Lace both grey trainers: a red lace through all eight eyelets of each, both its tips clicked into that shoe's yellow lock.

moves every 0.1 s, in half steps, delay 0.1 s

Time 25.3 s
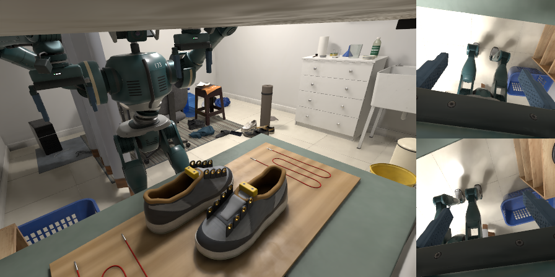C526 R403546392499600499417499445110e336494424 L490530442501600500416500445110e523490508

hold
R500496500 L500496500
R500486500e500486500 L500486500e500486500
R500472500e500470500 L500472500e500470500
R500460500e500460500 L500460500e500460500
R500450500e502456501 L500450500e498458499
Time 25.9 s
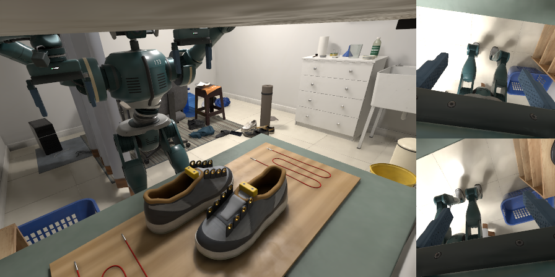C526 R403541392499600499417499445110e336491424 L490525442501600500416500445110e523486508

R500450500e502456501 L500450500e498458499
R500456500e502458501 L499456502e498458499
R500460500e500460500 L500460500e500460500
R500460500e500460500 L500460500e500460500
R500462500e500460500 L500462500e500460500
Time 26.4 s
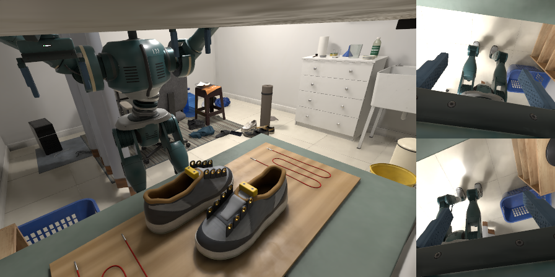C526 R403527392500600499417499445110e336477425 L490511442501600500416500445110e523472508

R500464500e500462500 L500464500e500460500
R500462500e500462500 L500462500e500460500
R500462500e500462500 L500462500e500462500
R500462500e500462500 L500462500e500462500
R500464500e498462499 L500464500e502462501
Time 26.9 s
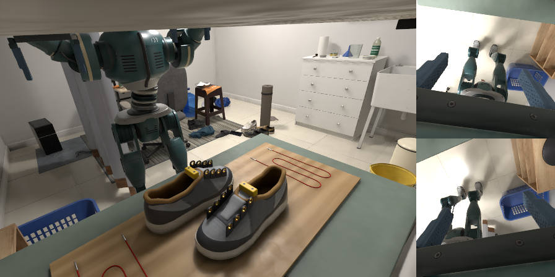C526 R403517392499600499417499445110e336468425 L490502442501600500416500445110e523464508

R500474500e498464496 L500472500e504464501
R500488500e499480497 Le503478499
L500498500
hold
hold
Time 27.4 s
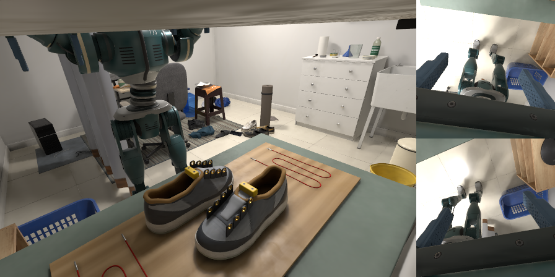C526 R403513392499600499417499445110e336461424 L490497442501600500416500445110e523457508

hold
hold
B504501500
B513504499
B525508499
B537512499
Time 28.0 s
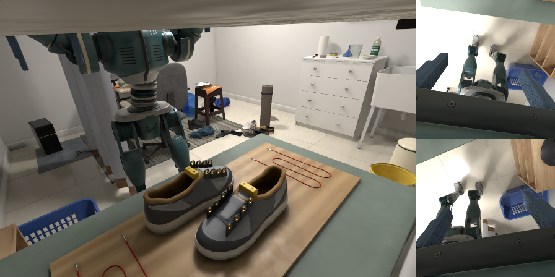C526 R404512391500600499417499445110e338461423 L491496441501600499416501446110e525457506

B546515498
B553518497
B557519498
B559519498
B558518498
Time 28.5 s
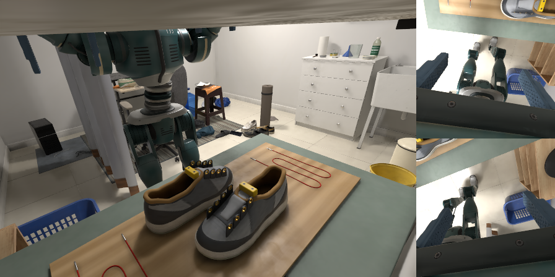C526 R426513374500600499416499446110e358461406 L512497423501600500416501446110e547457488

B555518497
B549516498
B541514498
B532511499
B521507499
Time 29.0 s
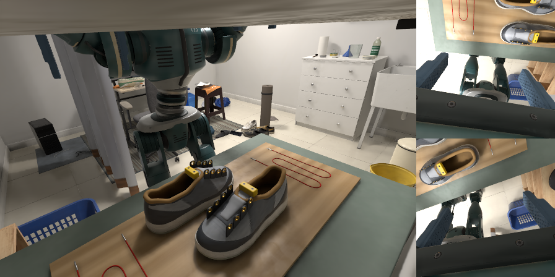C526 R449513354499600499416499446110e381461388 L536497403501600500415500447110e570457468

B509502499
hold
hold
hold
hold
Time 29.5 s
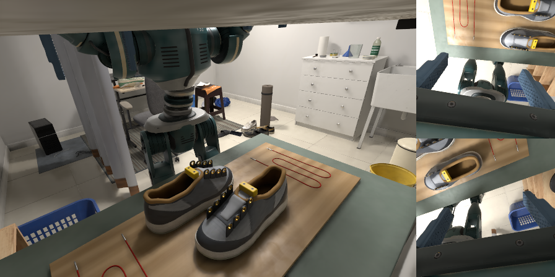C526 R452513351500600499416499446110e385461384 L539497400501600500415501447110e574457464

hold
hold
hold
hold
hold
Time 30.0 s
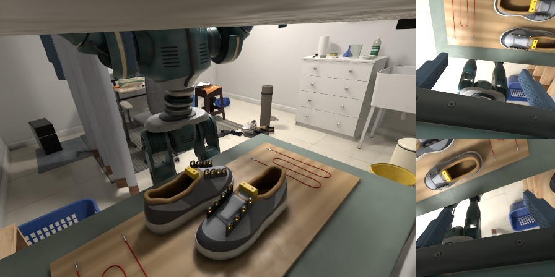C526 R452513351499600499416499446110e385461384 L539497400501600500415500447110e574457464

E501512
E504532
E506547
E505544
hold
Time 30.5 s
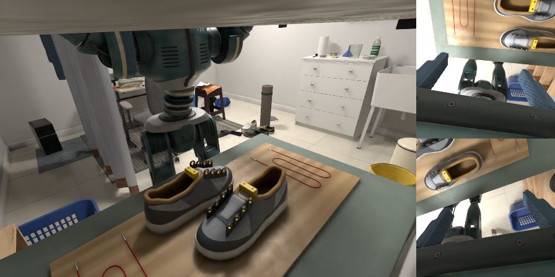C526 R452513351499600499416499446110e385461384 L539497399501600500415500447110e574457464

hold
hold
hold
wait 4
R497502498
R489504495498502499500
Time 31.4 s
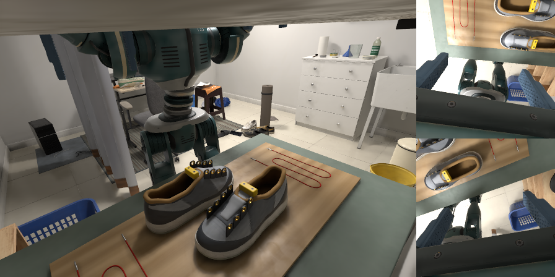C526 R452513351499600499416499446110e385461384 L539497399501600500415500447110e574457464

R479506491499504497500
R473508487501504496500e477512509
R468512484499506494500e472514513
R463516483499506494500e467520514
R458522484499506494500e462530514
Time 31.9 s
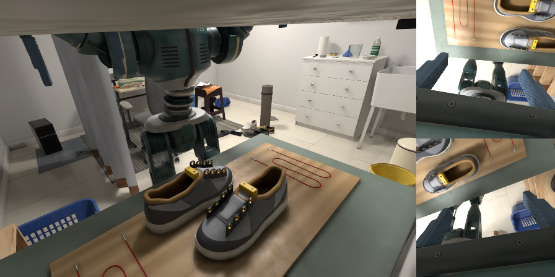C526 R445515348503600498413502450110e378466387 L540497399501600500415500447110e574457464

R455530485498506492500e458540513
R457536486499504490500e458544513
R462542489501502491500e462550511
R469552492502502489500e464560508
R477558495503500488500e468566505
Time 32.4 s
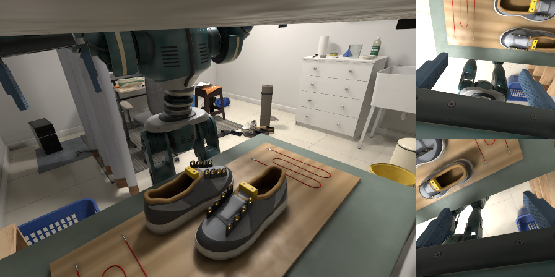C526 R435524345511599498412509453110e368476390 L539497399501600500415500447110e574457464

R489562498504496486500e473572501
R506566502505496484500e483578493
R522568503505496484500e490582489
R538566504507496483500e500584481
R554560505509498482500e514586475 Le500500500
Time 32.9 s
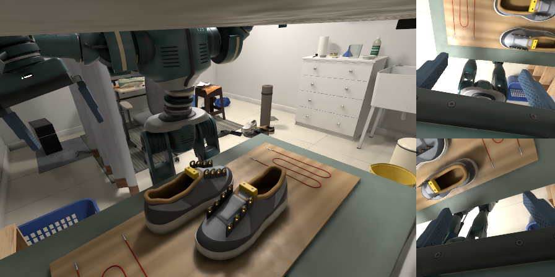C526 R434542344525597502416523452110e362497389 L539497399501600500415500447110e574457464

R569554504511502483500e526582467
R584546503511502483500e541572460
R595540505512502486500e550562456
R603530507511500490500e563552451
R607522512509498494500e572540449
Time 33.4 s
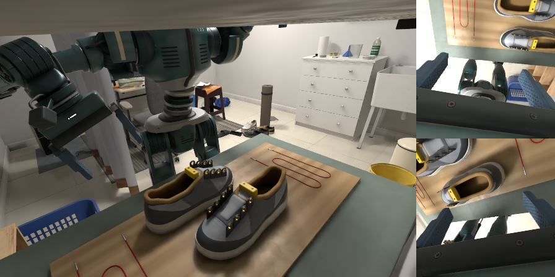C526 R455556345540591512421541455110e371519379 L539497399501600500415500447110e574457464

R609516516507496497500e579528449
R608508521503494499500e583508449
R606502524498492503500e586498453
R598500526494490506500e588486457
R591498526490490508500e585472462
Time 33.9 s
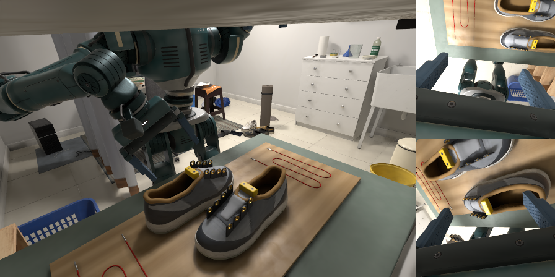C526 R485560349540590518423544453110e394525365 L539497399501600500415501447110e574456464

R583494523487492508500e583462468
R573492519483494511500e583458475
R564492516481494511500e579454482
R554490512481494511500e570452488
R545490508479496510500e559452493
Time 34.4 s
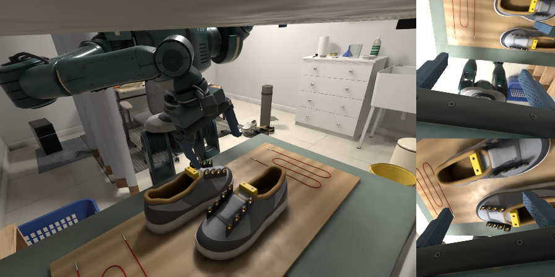C526 R508558355529595508424529442110e417514356 L539497399501600500415501447110e574456464

R537490502479498510500e553450496
R532490499480498508500e547450502
R527490496481498507500e543458504
R520490494484500506500e534462506
R515490495485500505500e527466506
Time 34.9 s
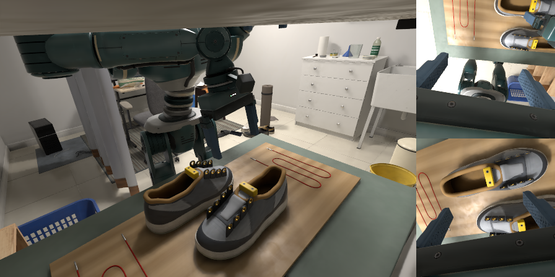C526 R518556355520597490423509436110e432502355 L540497399501600500415501447110e574457464

R510492495488500504500e518478505
R508494495491500503500e514484504
Re508488503
hold
hold
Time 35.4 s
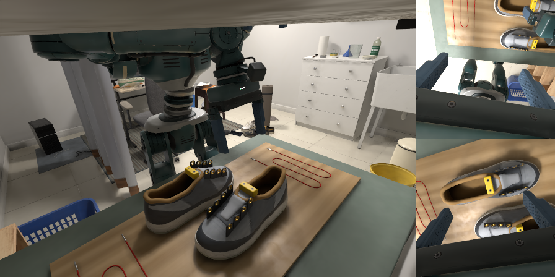C526 R521554354516597480423500436110e437495357 L540497399501600500415500447110e574456464

R500500500
hold
R500500500500500500460 L502502501500500500460
R500508500500500500460 L511518505498500499460
R500518500500500500460 L523536508497500498460
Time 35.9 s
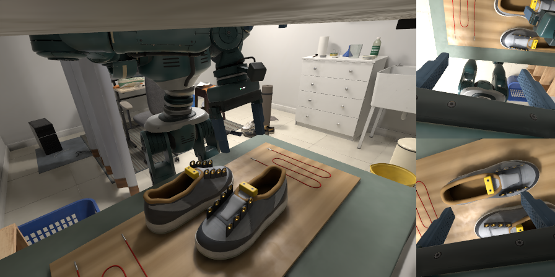C526 R521554354517597480423500436099e437495357 L540497400501600499415500447104e575457464

R500524500500500500460 L536550511497500498460
R500524500500500500460 L542560513495500497460
R500522500498500499463 L545568515495500497460
R500520500 L548572517495500497468e534530536
R500514500 L552576520493500496500
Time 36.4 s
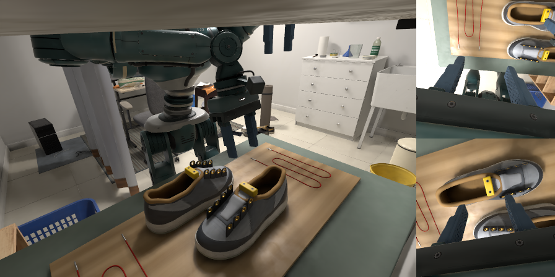C526 R521560354517596480423500436054e437498356 L551513403503600495415500447059e583464470

L555580519493500496500
L555580519493500496500
L555580519493500496500
L553578518493500496500e522538536
L551576517493500496500e519534534
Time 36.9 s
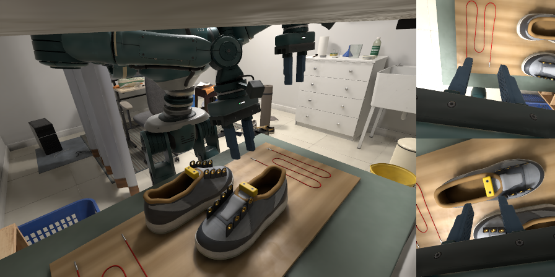C526 R521561354517596480423500436040e437499356 L566536407507599488415500447040e593475481

L547568516493500496500
L542562516495500497500
L536556514495500497500
L529546510
L517526507498500499500
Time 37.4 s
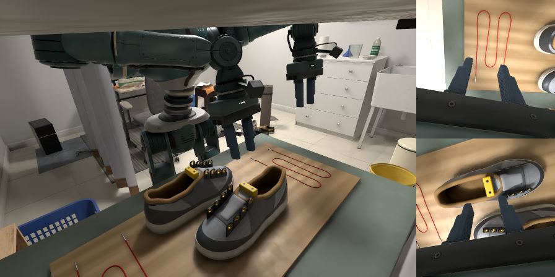C526 R521561354517596480423500436040e437499356 L578553411510598483415500447040e597485489

hold
hold
L500500500
R501504498499500502489
R502534489501498503500
R505568482502496501500
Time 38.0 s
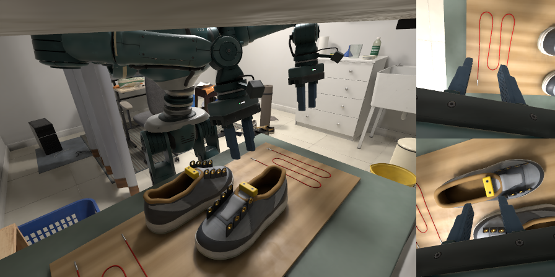C526 R521562353516596479423499436035e438500356 L580556412511598483415500447040e598487491

R505576482
R504564486500498500500
R505546489
R505536492
R505526496
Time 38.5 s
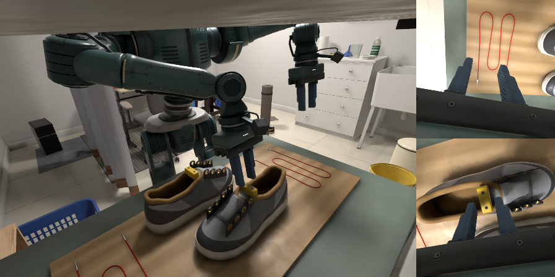C526 R522578349516597481425499434029e440508356 L580556412511598483415500447040e598487491

R504518498
hold
R501502498
R499500497500500500471
R500500500
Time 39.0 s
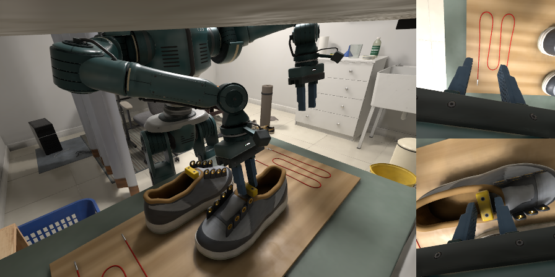C526 R523583348516597481425499434027e441510357 L580556412511598483415500447040e598487491

hold
hold
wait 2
R498488499
R498476499
R503472499
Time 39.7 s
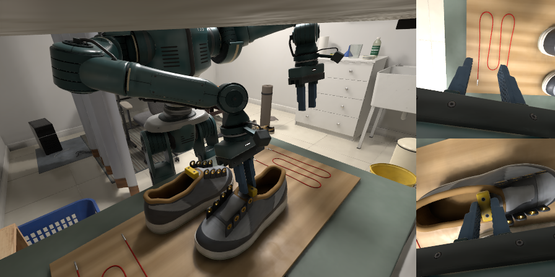C526 R523582348516597481425499434018e441510357 L580556412511598483415500447040e598487491

R502478501
R501488496500504500500
R499494490500510500500
R500498486498514499500
R501498484498518499500
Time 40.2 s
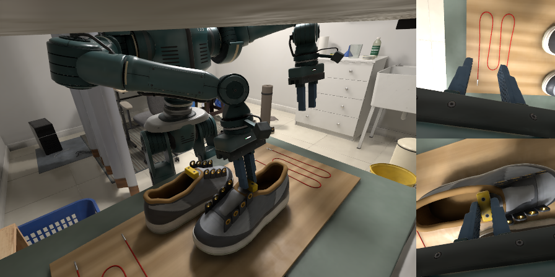C526 R523578347515597480422499437018e441508357 L580556412511598483415500447040e598487491

R500498486500520500500
R500498486501518498500
R500502486500516500500
R499506487500512500500
R500510493
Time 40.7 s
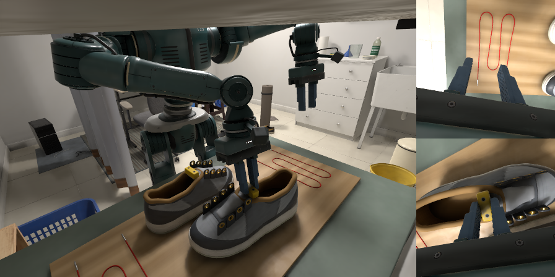C526 R523579343512597478413500451018e443508357 L580556412511598483415500447040e598487491

R498512499
R499512502500500500500
R500514500500500500511
hold
hold
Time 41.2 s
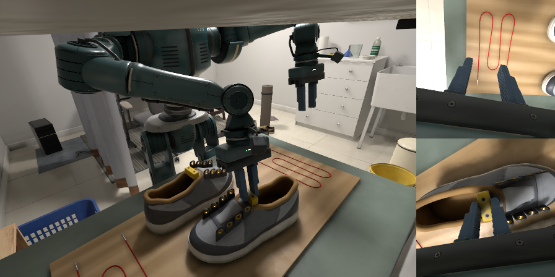C526 R523583342512597477412500453025e443510357 L580556412511598483415500447040e598487491

hold
R500502500
hold
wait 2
R498482503 L476502489500498500500
R497464508 L452506478
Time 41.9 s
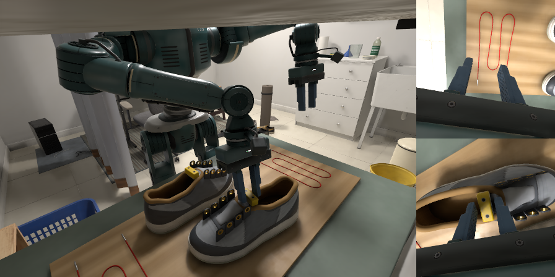C526 R523581342512597477412500453029e443510357 L578556411511598483416500446040e598486489

R495460508 L437508473499498497500e490482446
R492466509500500500511 L430510468498496499500e483480434
R487470508 L420512465498496499500
R480474506 L413512462498496499500
R467474503502500501500 L408512459498496499500
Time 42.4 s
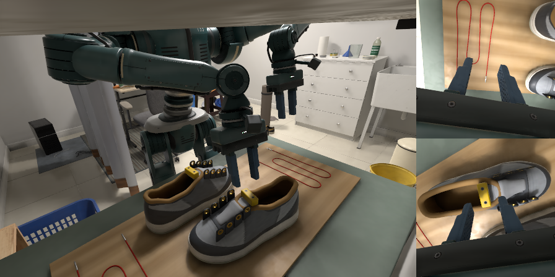C526 R520573344512597477412500453040e440506356 L559559403513598482417501444040e594483474

R456476498 L403514458e455492404
R444476494502498501500 L398514455500496500500e446494403
R433478490502496501500 L396514454497496501500e437500406
R420480484e423484500 L395514455497496501500
R411480480502498501500 L398514455498496499500
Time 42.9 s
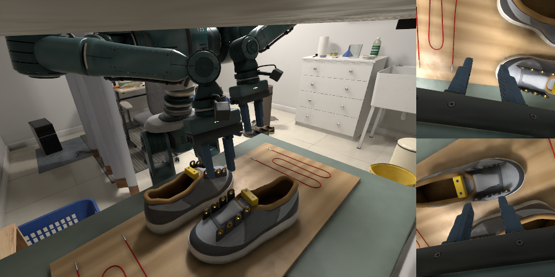C526 R505566343512597478412500452040e426502355 L531563391514597482419500441040e580481448

R400482478503496502500 L398514455498496499500
R390484474503496502500 L400514456498496499500
R383486471502496501500 L406512458497496501500
R375488468502496501500 L413512462497496501500
R364490466503496502500 L418512465
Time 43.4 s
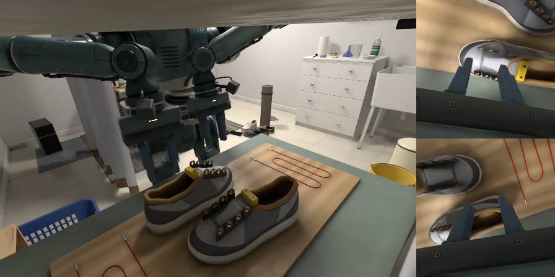C526 R475561336512597481414500449040e398500361 L504566380516597481422501437040e557486427

R369494467502496504500 L424512467498498499500
R419498481501496503500 L436510470
R476500494 L449506476497498501500
R501500498 L473504487
hold
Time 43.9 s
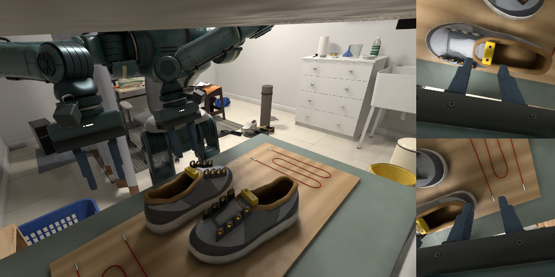C526 R452560331511598483416500446040e378503372 L485569372517597481424500435040e538491419

L500500500
hold
L501504498500500500489
L507528490498498499500
L513550484
L512550486
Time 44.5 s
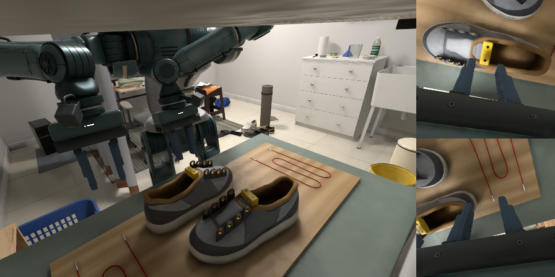C526 R452560331510598482416499446040e378503372 L486573371517596480424500435029e537495418

L507538493
L503526495e504530498
L504516498e504524498
L503508499e503512499
Re503494499
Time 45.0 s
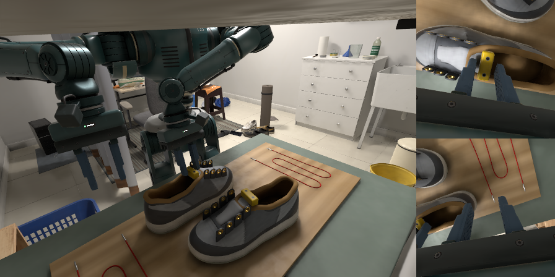C526 R452560331510598482416499446040e378503372 L488581369517597480424500435029e537501418

hold
L500500500500500500471
L500500500
hold
hold
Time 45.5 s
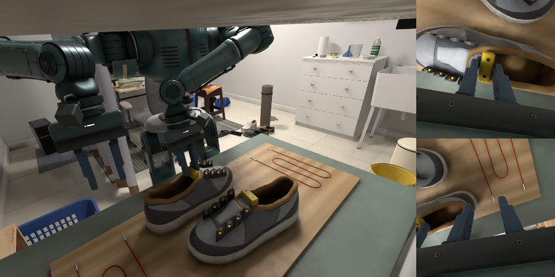C526 R453560331511598483416499446040e378502372 L488582369517597480424500435019e537501418

hold
hold
L500488500
L500476500
L501474498
L502480501
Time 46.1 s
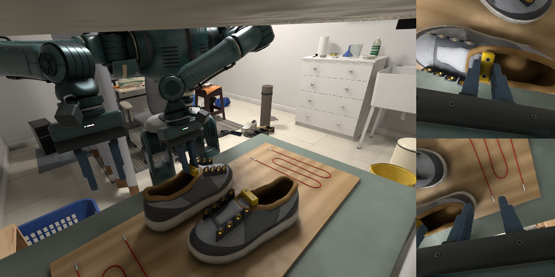C526 R453560331510598483416499446040e378502372 L488579369517597480424500435018e538500418

L511488509
L521494519500502500500
L530498527500506500500
L537498534500510500500
L542498537500510500500
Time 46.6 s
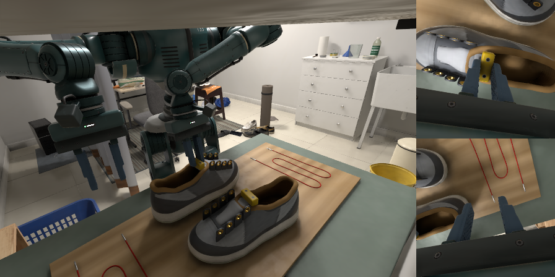C526 R453560331511598483416499446040e378502372 L493577373516597479422500437018e543497420

L544498538501512498500
L542498537501512498500
L537498534500508500500
L532502528500506500500
L525508524
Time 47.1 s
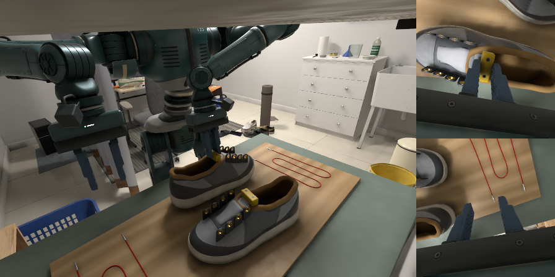C526 R453560331511598483416499446040e378502372 L505577383514596477416500445018e557493425

L513510513500502500500
L502512504
L500512500
L500514500500500500511
L500510500
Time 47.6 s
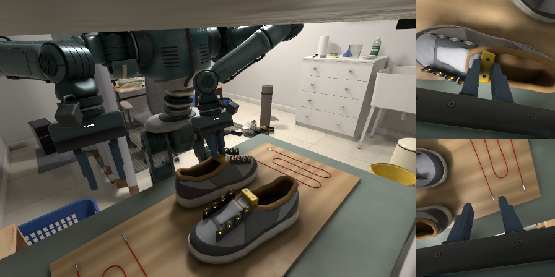C526 R452560331510598483416499446040e378502372 L507581385514596478415500447018e560495427

hold
hold
hold
hold
L497478505
L495458508
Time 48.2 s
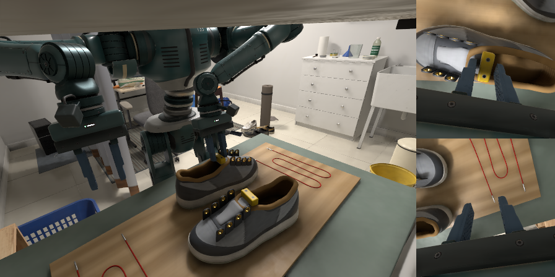C526 R453560331510598483416499446040e378502372 L507581385514596478415500447029e560495427

L496460509
L497472508502498501519
L504482512499482504500
R502500501500500500472 L513492520499462509500
R508500513503500499500 L529496529497434515500
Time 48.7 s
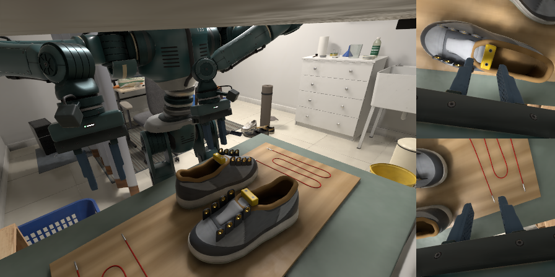C526 R453560331511598483416499446038e378502372 L508573389513597479424496435047e563490430

R514502523506498499500 L539498535496412521500
R515502524506496499500 L539498532495414518500
R512502522504496498500 L534500529497426515500
R510504521504498498500 L530500524498432513500e532500528
R511504519504498498500 L530498524498434513500e529498529
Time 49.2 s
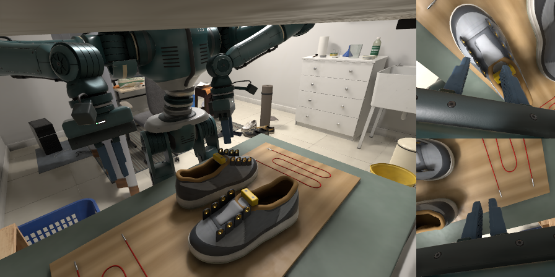C526 R456561337512598486417503444012e379502371 L517572397511598484484486402048e573492436

R513502520504498498500 L530498524497434512500
R514502523507498497500 L530500524498432511500
R514502523 L530500524501432510500
R515502524504496498500 L530500524500430512500
R522504536508494495500 L534500529501418513500
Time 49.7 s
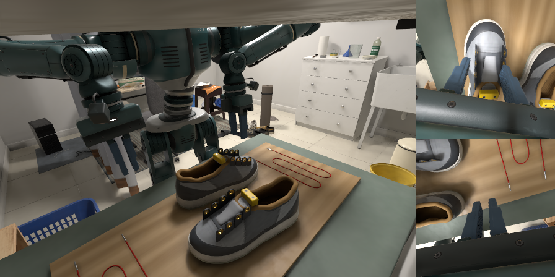C526 R460562343515599491419507442012e380502370 L526572404508599489554486417048e583494447

R529504547510494495500 L537500531501404513500e533502545
R533504552510494495500 L535506530502408511500
R533506555510494495500 L531512525502418508500
R533506555510494495500 L526524522503424507500
R533506555512494493500 L524536523503428507500
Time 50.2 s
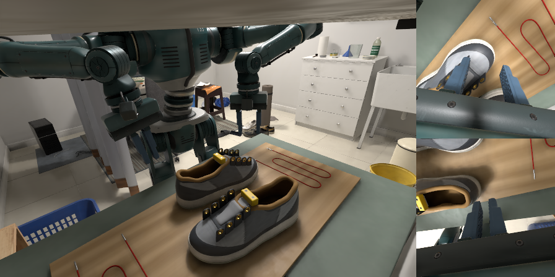C526 R468563356520598501422516439012e383503368 L535574411504600494597495478048e589496456

R530506553512494493500e518496490 L525546521503432507500
R531504551510492495500 L523552520502434504500
R530504549509494494500 L520560518503438502500e508532513
R529506547509494494500 L516566515503442502500
R525504542509494494500 L515570514503446502500
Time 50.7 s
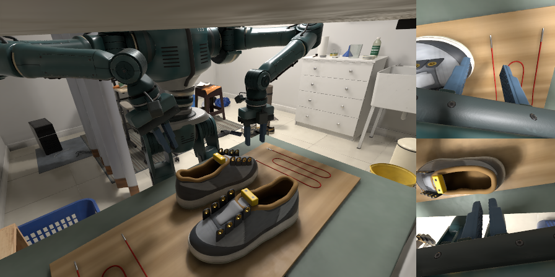C526 R477565370525596511427526437012e388503365 L541589416501600499592499540048e593505462

R524504540508496495500 L511566512503454502500
R520504535507496497500 L507540507502472501500
R516502527505496496500 L503514502
R509502515
hold
